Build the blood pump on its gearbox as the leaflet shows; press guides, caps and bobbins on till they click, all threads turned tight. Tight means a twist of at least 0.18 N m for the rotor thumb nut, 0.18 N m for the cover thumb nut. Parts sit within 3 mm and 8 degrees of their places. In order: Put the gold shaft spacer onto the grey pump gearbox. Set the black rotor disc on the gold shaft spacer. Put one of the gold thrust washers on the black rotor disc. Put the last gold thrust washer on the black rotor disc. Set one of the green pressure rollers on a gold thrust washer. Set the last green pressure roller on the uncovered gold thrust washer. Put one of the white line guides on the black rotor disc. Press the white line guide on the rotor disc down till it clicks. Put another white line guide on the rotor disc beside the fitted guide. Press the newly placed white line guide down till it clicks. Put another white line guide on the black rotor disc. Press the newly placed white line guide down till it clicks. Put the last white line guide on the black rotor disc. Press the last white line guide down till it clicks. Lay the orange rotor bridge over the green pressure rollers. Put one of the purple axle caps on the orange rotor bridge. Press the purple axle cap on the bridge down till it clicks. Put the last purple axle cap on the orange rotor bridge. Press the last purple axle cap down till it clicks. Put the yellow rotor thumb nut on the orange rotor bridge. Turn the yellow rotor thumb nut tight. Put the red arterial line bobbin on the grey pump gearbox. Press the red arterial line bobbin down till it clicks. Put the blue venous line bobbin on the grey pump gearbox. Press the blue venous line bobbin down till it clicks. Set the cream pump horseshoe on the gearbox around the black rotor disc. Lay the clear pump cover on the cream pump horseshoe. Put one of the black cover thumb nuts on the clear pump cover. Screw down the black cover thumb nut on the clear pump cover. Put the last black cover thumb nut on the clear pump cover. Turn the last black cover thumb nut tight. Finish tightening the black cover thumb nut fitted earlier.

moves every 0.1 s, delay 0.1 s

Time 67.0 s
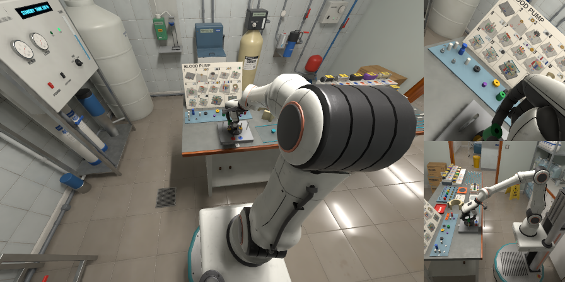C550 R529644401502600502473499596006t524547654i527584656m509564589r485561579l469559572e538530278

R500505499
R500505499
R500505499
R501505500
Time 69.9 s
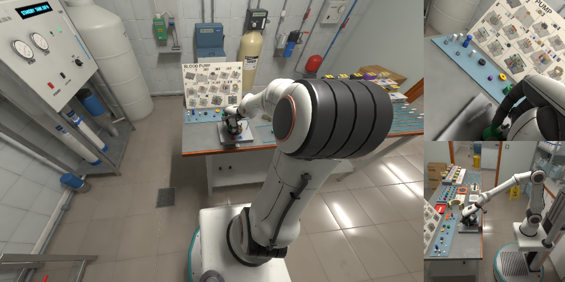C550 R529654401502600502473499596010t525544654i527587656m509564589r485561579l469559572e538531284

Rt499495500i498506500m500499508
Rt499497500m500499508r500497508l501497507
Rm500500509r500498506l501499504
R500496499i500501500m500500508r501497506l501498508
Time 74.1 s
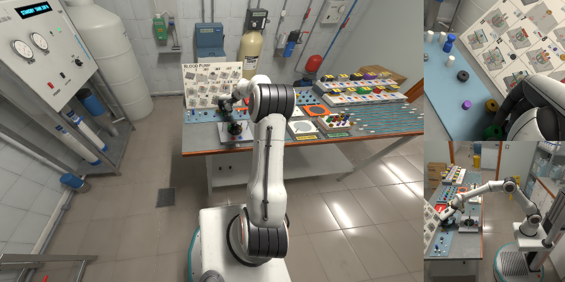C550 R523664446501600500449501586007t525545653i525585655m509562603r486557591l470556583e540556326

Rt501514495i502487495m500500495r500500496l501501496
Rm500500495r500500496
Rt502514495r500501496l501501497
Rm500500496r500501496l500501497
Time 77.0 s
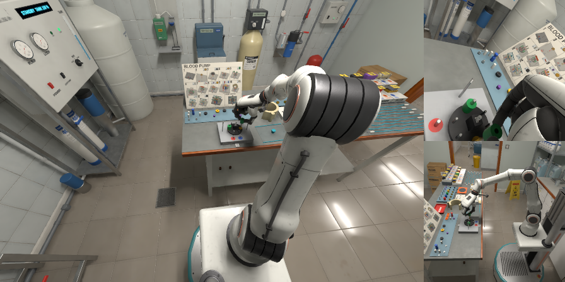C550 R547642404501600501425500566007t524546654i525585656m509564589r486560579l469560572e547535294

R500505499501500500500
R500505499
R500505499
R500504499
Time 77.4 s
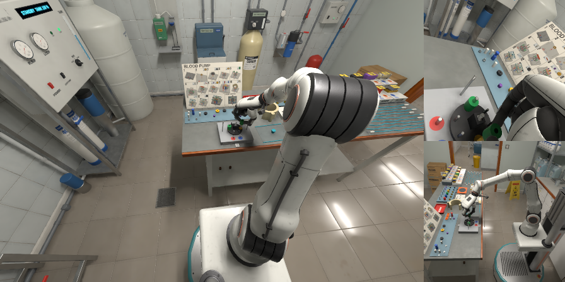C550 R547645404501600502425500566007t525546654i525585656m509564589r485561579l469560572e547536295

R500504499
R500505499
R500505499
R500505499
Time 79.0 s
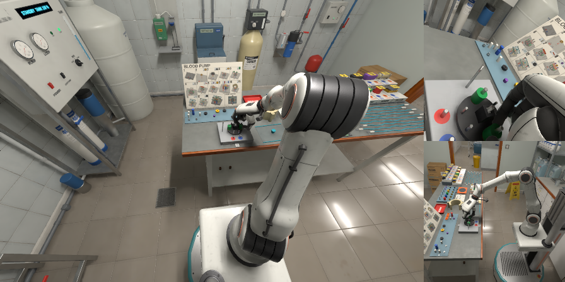C550 R547654404501600502425499566007t525546654i525585656m509564589r485561579l469560572e548537299

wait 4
R500499499t502511496i502489495
Rt501504498i501496498
Rt500499500i500501500
R500499499t500499500
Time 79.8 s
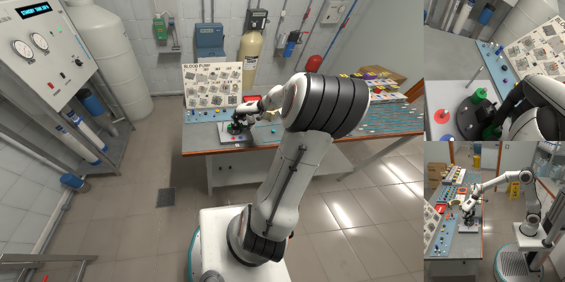C550 R547653404501600502425499566008t525546654i525585656m509564589r485561579l469560572e548537298

Rt500498500i500502500
R500499499t500498500
Rt500495500i499506499m500499502r500499501l500499501
Rt500495500i499506500m500499508r500500505l501498505
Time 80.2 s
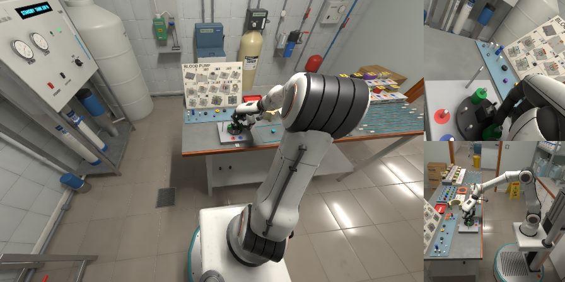C550 R547653404501600502425500566011t525543654i525587656m509564589r485561579l469560572e548537298

Rt500497500m500497511r500498505l502495506
Rt500500501m500498511r500498510l501499506
R500497499t500505501i500498501m499500509r500497510l501498508
R500485499t500505500i500499500
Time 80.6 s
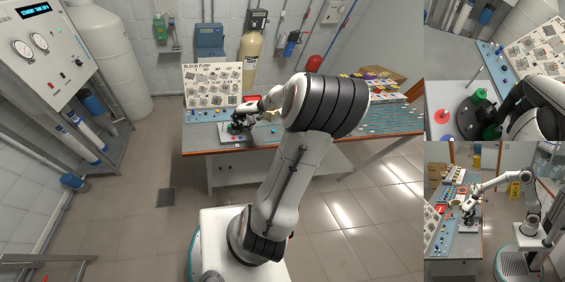C550 R547653404501600502425499566016t525540655i524593656m509561601r486558588l469556579e548537298

R500472501t500508498i501494498m500501500r500500501l501499502
R501464510t501512495i502490495m500500495r500500496l501501497
R502465522t500497500i500499500m500500501r500500501l500500501
R504483535499501500500t500500499i500497500m500500501r500500501l500500501
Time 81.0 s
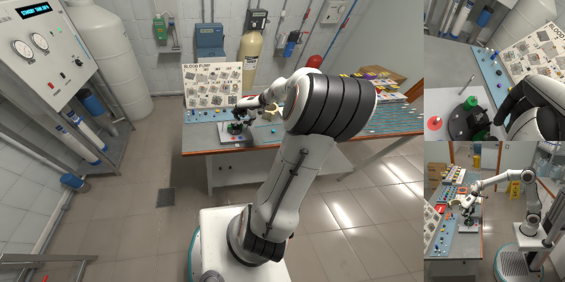C550 R547641407501600502425499566002t525551652i526585654m509562601r486557591l470556581e547537297

R505505544499502500500t499494503i499503503m500500505r500500503l500500503
R505517548499503500500t500501500i500498500m500500501r500501500l501500500
R505519548t500498502i500502501m500500502r500500501l501500501
R505519548501502500500t500499501
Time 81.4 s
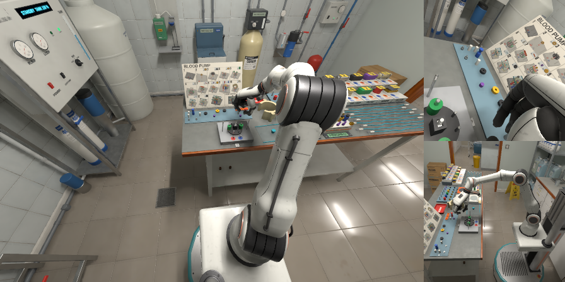C550 R549642423501600500426501568007t525546654i525588656m509561605r486557593l469556584e550544310

R505519546501502500500
R504518543501502500500
R504517537501502500500
R503516525502502500500
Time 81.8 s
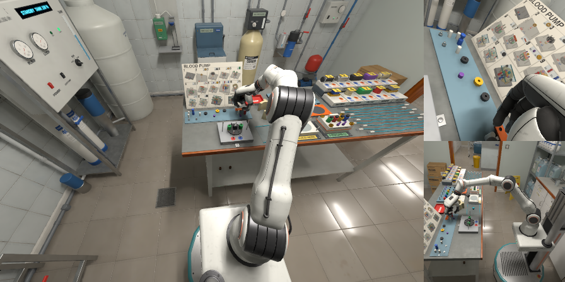C550 R551651446501600498428502570009t525545655i525589656m509562605r486557594l470555584e554564331

R501515513
R500509505
hold
hold
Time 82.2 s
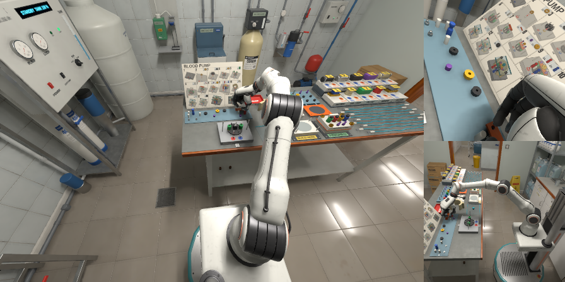C550 R551656451501600499429502571009t525545655i525589656m509562605r486557594l470555584e554568334

hold
R498505496
R496510494501500500500
R495511494
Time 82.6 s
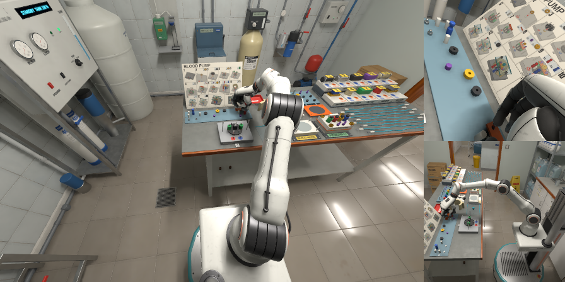C550 R551658450501600499429501571009t525545655i525589656m509562605r486557594l470555584e554567333

R497508496
R499506498
R500506499
hold
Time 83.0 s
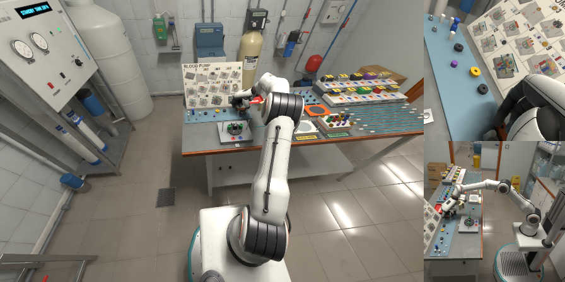C550 R550662449501600500429501571009t525545655i525589656m509562605r486557594l470555584e553567333

hold
hold
Rt500506500i500495500
hold
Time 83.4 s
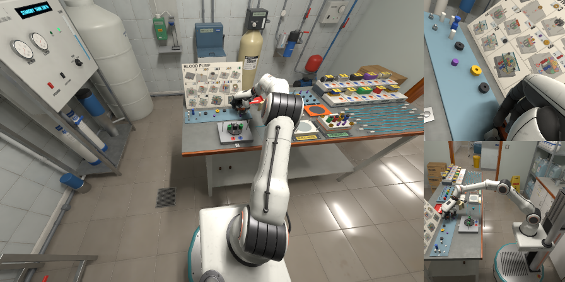C550 R550663450501600500429501571008t525546655i525588657m509562605r486557594l470555584e553567333

Ri500495500
Rt500503500i501495500
Ri501495500
Rt500502500i501495500
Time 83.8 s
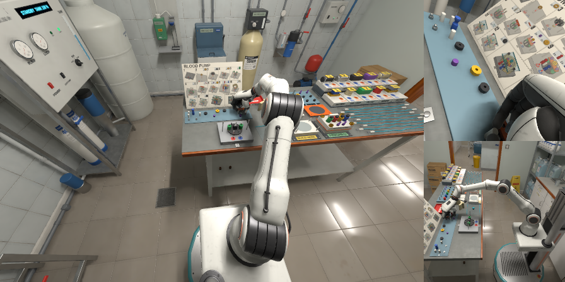C550 R550663450501600500429501571000t525551655i526582657m509562605r486557594l470555584e553567333

Rt500499499i500499499
Rt500502498i500498498m500500497r500500497l500500498
Rt500505497i500496497m500499495r500500496l501500496
Rr500500496l501501496
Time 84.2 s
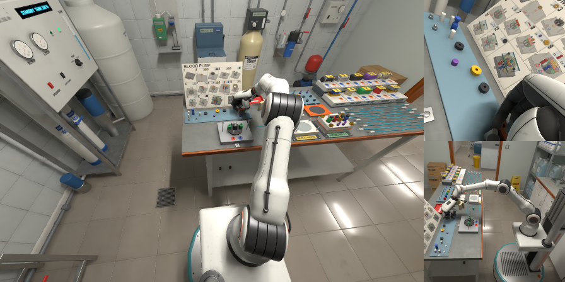C550 R550663450501600500429501571000t524551654i526581656m509561603r486557592l470556582e553567333

Rt501506498i501495498m500500495r500500496l501501496
Rt501505498m500500495r500500496l501501496
Rr500501496
Rm500500496r500501496l500501497
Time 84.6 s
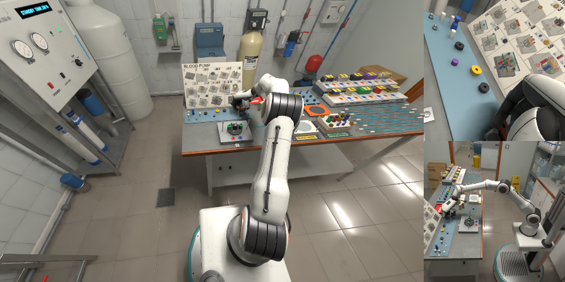C550 R550663450501600500429501571000t525552654i526581656m509561597r486557587l470557578e553567333

Ri501495498m500500496r500501496l500501497
R499494497500499501500
R498484493500498501500m500501496r500501496l500501497
R495476482500495500500
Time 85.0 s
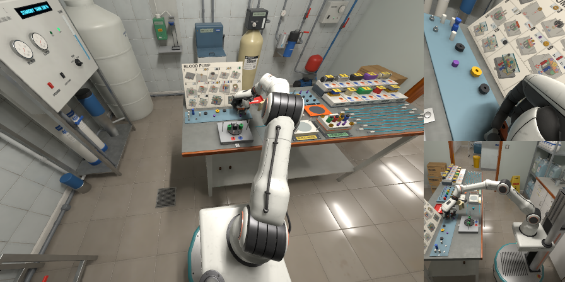C550 R549660448500600500428500570000t525552654i526581656m509561592r486558582l470558574e553565332

R491476466500491499500
R488478456500488500500m500502498r499502499l500501499
R488478453499487500500
R488478453498487500500
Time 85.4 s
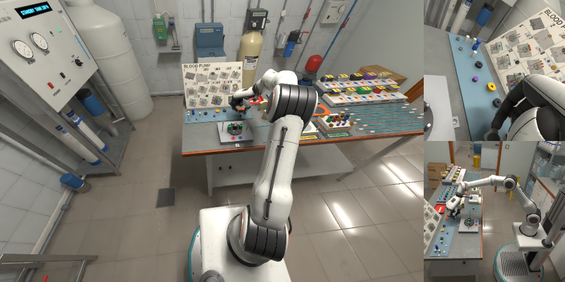C550 R546651434501600502419500559000t525552654i526581656m509563590r486559580l469559572e552555324

R487478453498487501500r500502499
R487478453498487501500
R488478452498487500500
R488480455498486500500
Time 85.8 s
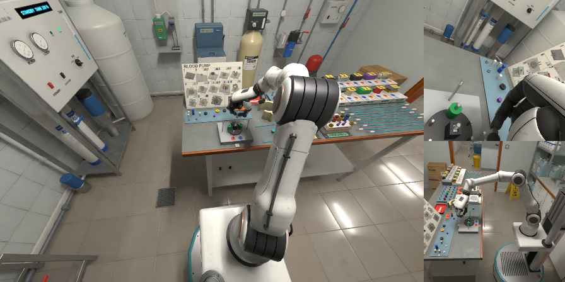C550 R539640411501600502408500540000t525552654i526581656m509564589r486561579l469559572e548541306

R489485461498485501500
R491495465497487501500
R493507470497492500500
R494518479
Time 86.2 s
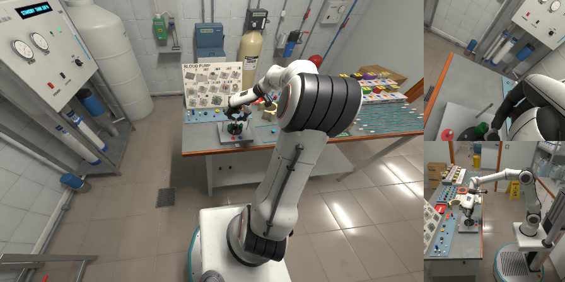C550 R536637398501600502403500524000t525552654i526581656m509564589r486561579l469559572e546537299

R497523488
R499518494
R500508498
R500501499
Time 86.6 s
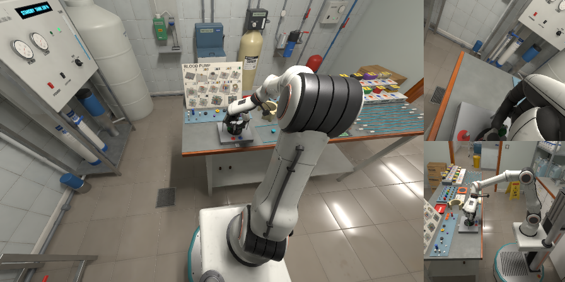C550 R534645393501600500403501523000t525552654i526581656m509564589r486561579l469559572e545537299

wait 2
R500500499
R500502499500500501500
R501504499
R501505499500500501500
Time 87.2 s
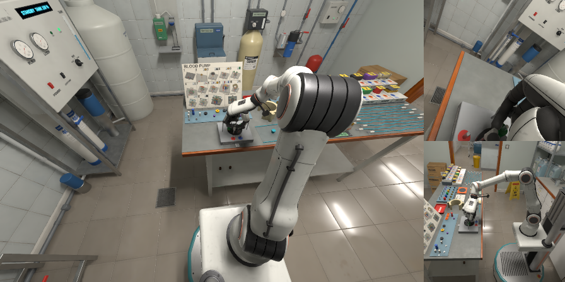C550 R534646393500600500403500523000t525552654i526581656m509564589r486561579l469559572e546537299

R500504499
R500503499
R500503500
R501505500
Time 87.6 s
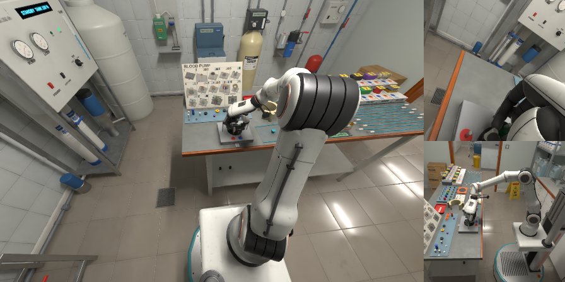C550 R534648393499600500403499523000t525552654i526581656m509564589r486561579l469559572e546538301

R500499499
hold
R500496499
hold
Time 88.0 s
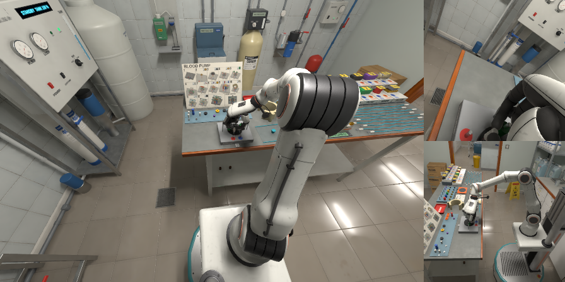C550 R534648393499600500403499523000t525552654i526581656m509564589r486561579l469559572e546538300

hold
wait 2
R500498499
R500497499
R501498500502500502500
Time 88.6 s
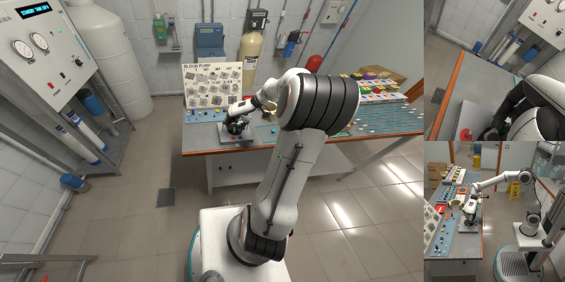C550 R534648393499600500403499523000t525552654i526581656m509564589r486561579l469559572e546538300

R501499500503500504500
R501502499
R500504499
R500505499
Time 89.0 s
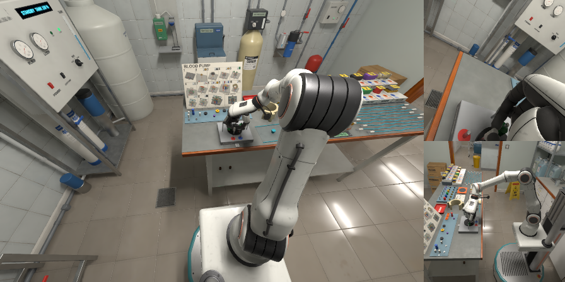C550 R534648393495600502403495523000t525552654i526581656m509564589r486561579l469559572e547538300

R500499499
Rt502504500i501494498
hold
hold
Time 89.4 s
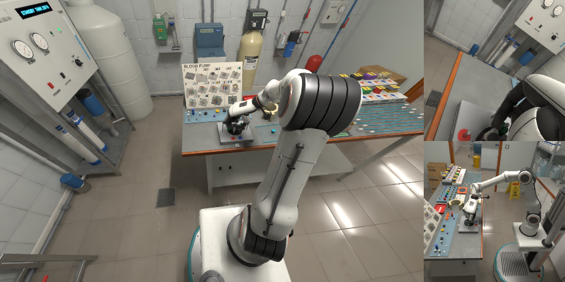C550 R534648393496600502403495523000t525552654i526580656m509564589r486561579l469559572e547538300

hold
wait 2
R500499499
R500498499
R500498499501500499500
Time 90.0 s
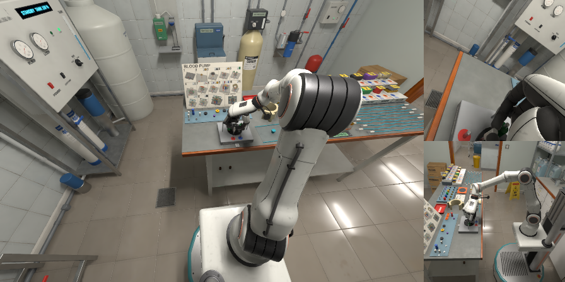C550 R534648393496600502403495523000t526551655i526580656m509564589r486561579l469559572e547538300

R501499499502500499500
R501501499
R500503499
R500505499
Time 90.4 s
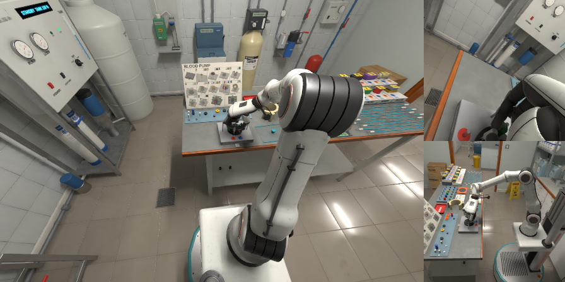C550 R535648394497600504403496523000t526551655i526580656m509564589r486561579l469559572e547538300

R500505499
R500504499
R500504499
Rt500505497i500495497
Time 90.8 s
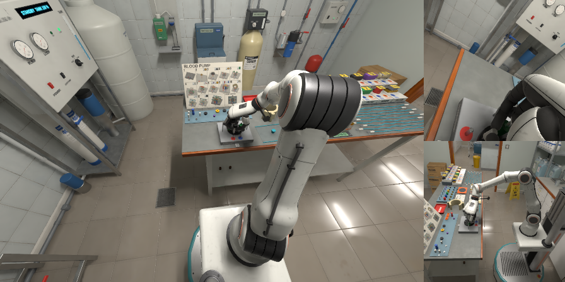C550 R534650393496600504403496523000t526551655i526580656m509564589r486561579l469559572e547538300

hold
hold
Rt500503499i500498499
R500498499t500500501i500500501
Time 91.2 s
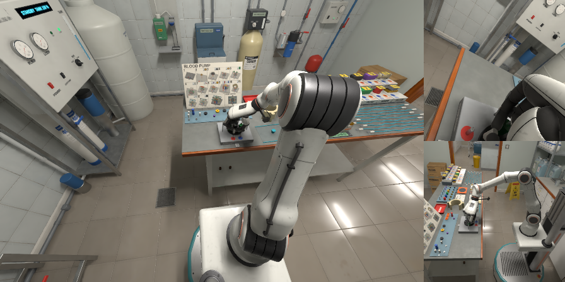C550 R534651393497600504403496523000t526551654i526580656m509564589r486561579l469559572e547538301

Rt500499500i500501500
Rt500498500i500501500
R500498499t500498500i500502499
R499497498t500498500
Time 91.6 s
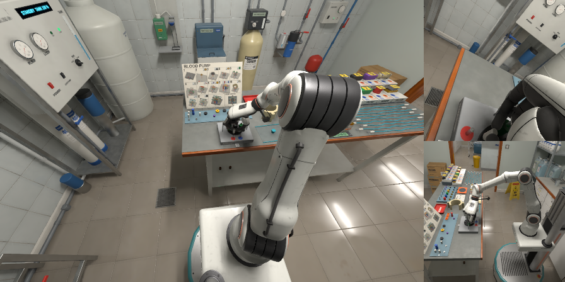C550 R534651393497600504403496523002t525549655i526582657m509564589r486561579l469559572e547538300

hold
Rt500500499i500502500m500498506r500497504l501498504
R500499499t499500500m500499508r500496505l500498504
Rm500499508r500497509l501497508
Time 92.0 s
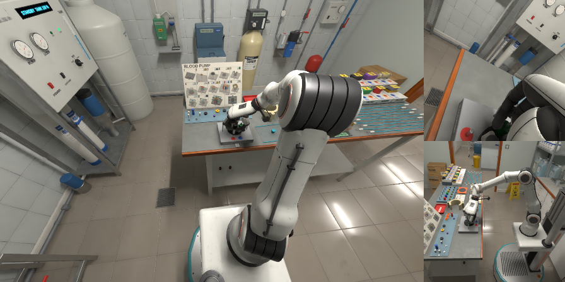C550 R534650393497600504403496523004t525548654i526584656m509563592r486559582l469558574e547538300

Rt499503500i500497500m499500512r500499511l501498510
Rt500505500i500495500
Rt500505500r500500505
Rt500504500i500495500m500500502
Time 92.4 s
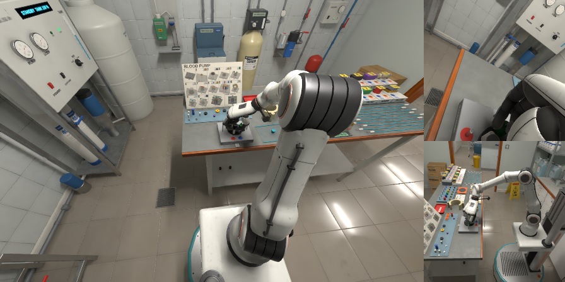C550 R534650393497600504403496523000t525552654i526582657m509562605r486557593l470556584e547538300

Rt500503500i501495500
Rt500499500i501495500
R500501498t501503498i501495497m500500499r500500499l500500499
R500504498t502514492i502487491m500500496r500500496l500500497
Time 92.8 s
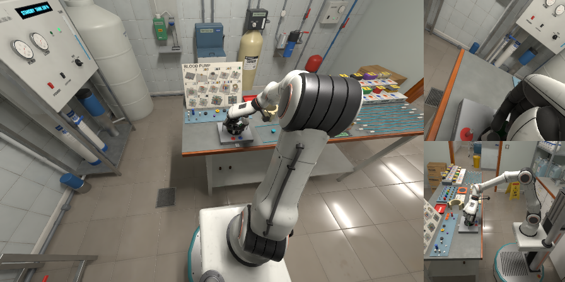C550 R534650393497600504403496523000t524552655i526578658m509562605r486557594l470556585e547538300

R500505497t503524487i504480486m500499495l501500496
R499507496t504526485i505477485m500500495r500500496l501501496
R499510496t504527485m500500495r500500496l501501496
R499512495m500500495r500500496
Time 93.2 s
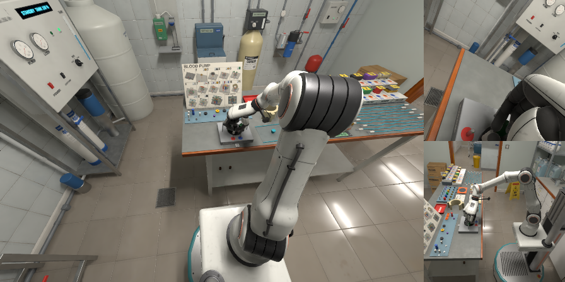C550 R534651393496600504403496523000t524553654i526579657m509561600r486557589l470556581e547538300

R499514494t504526485i505476484m500500496r500501496l501501497
R498514494m500500496r500501496l500501497
R498514494m500500496r500501496l500501497
R498515494t505526486m500500496r499501496l500501497
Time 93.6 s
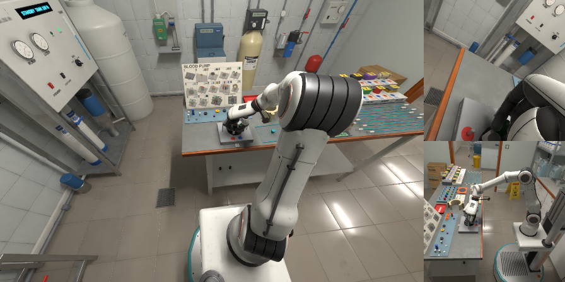C550 R534651393496600505403495523000t523552654i526579656m509562595r486558585l470557577e547538300

hold
R498515493i505476485m500501497r499501497l500501497
hold
Rm500502498r500502498
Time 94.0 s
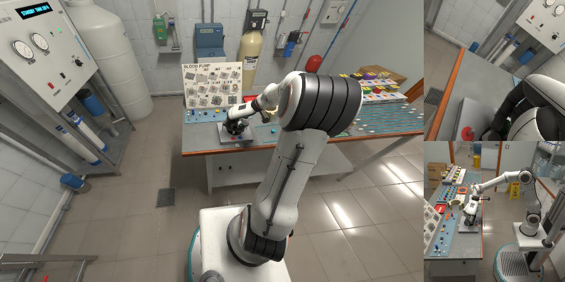C550 R534651393496600505403495523000t523552654i526579656m509562591r486559581l469559574e546538300

hold
hold
hold
R498516493
hold
R498515493
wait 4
R500500499t502514494i502487493
R500501498t500499500i500499500
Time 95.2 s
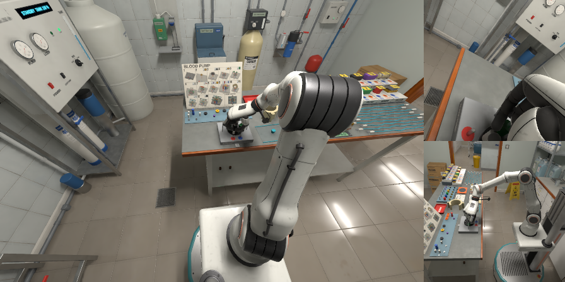C550 R534651393497600504403496523000t523553654i526579656m509564589r486560579l469559572e547538300

R500502498i500501499
R500500498t500498500i500502500
R500499498t500497500i499503500
Rt500496500i499503500
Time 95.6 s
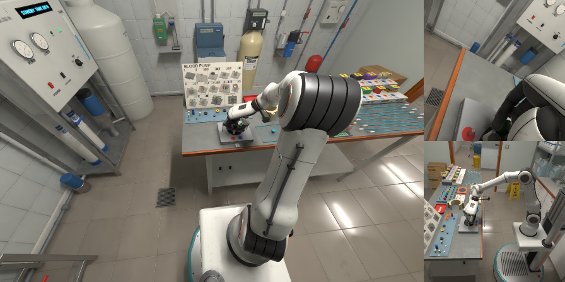C550 R534651393497600504403496523000t523551654i526581656m509564589r486560579l469559572e547538300

Rt500496500i499506500m500499506r500500504l500498504
Rt501497500m500499508r500498505l500498505
Rt501498501i499504501m500499508r500498510l501498509
R500497499m500500509r500498508l501499506
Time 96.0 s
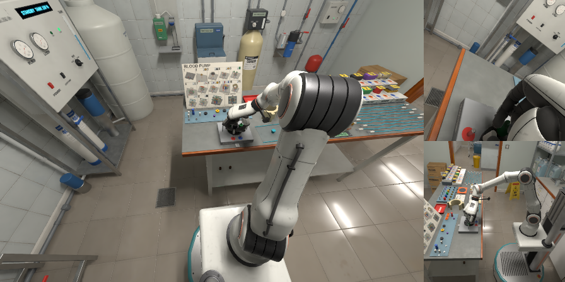C550 R534651393497600504403496523007t524547654i525587656m509562596r486558585l469557577e547538300

R499486500t501498500i500502500m500499507r500500505
R497473503t500499500m500500507r500500503l500500502
R489470511500502500500t500499500m499500503r500500503l500500502
R481476519499505500500m499500502l500500502
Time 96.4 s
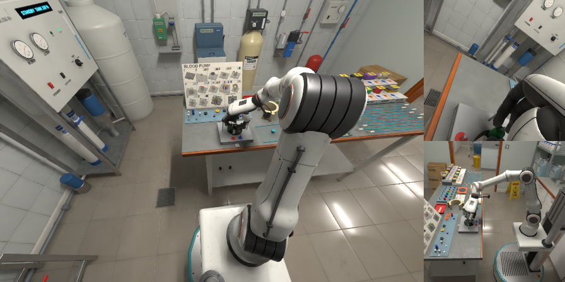C550 R532642395497600504403496524009t524545655i525589656m509562604r486558591l469556582e545537298

R474490526499510500500r500499502l501500502
R471502530500515500500m500500501l501499501
R467509533500516499500l501499501
R465511535500515499500
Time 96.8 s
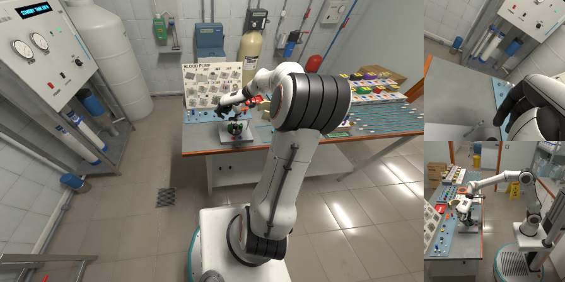C550 R521640406498600502408497540009t524545655i525589656m509562605r486557593l470556584e543538300

R464512536501515500500
R464512537501515500500
R464512536501515500500
R463512536502515500500
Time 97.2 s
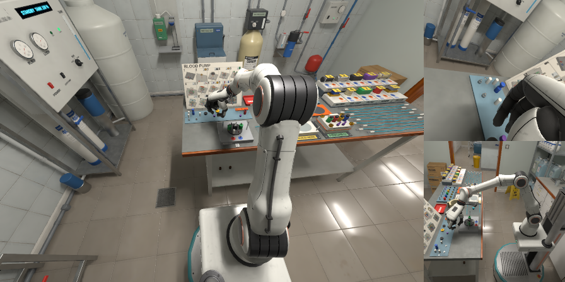C550 R506646423500600500420500559009t524545655i525589656m509562605r486557594l470555584e537542309

R464512536502515500500
R465512537502515500500
R469511533501514500500
R473509527501512500500
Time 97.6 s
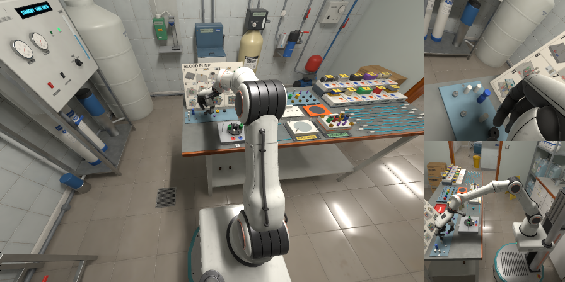C550 R489652440500600498437502578009t524545655i525589656m509562605r486557594l470555584e528552322

R482511517502507500500
R491513509
R498508504
R500502501
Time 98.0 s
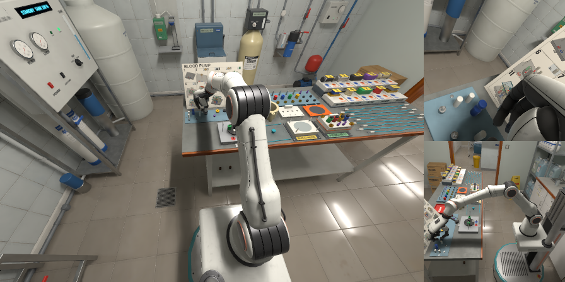C550 R483656446501600499442501581009t524545655i525589656m509562605r486557594l470555584e525557326

R501500499
hold
hold
hold
